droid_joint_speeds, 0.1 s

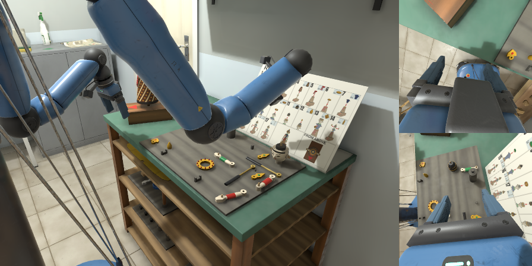R joints 23 26 89 44 -111 105, 583 -270 188, 21 62 -76, 95 -33 0, 74. L joints 4 -7 126 3 -105 -9, 425 232 107, 25 -3 -97, -9 -100 0, 94. Torso joints 673. Base. Camera -219 -599 520, 74 50 -45, 56 -83 0

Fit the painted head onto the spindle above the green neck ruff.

[0.44, 0.14, -0.51, 0.02, 0.03, -0.60, 0.22, 0.00, 0.00, 0.00, 0.00, 0.00, 0.00, 0.00, 0.000, 0.000, 0.000, 0.00]
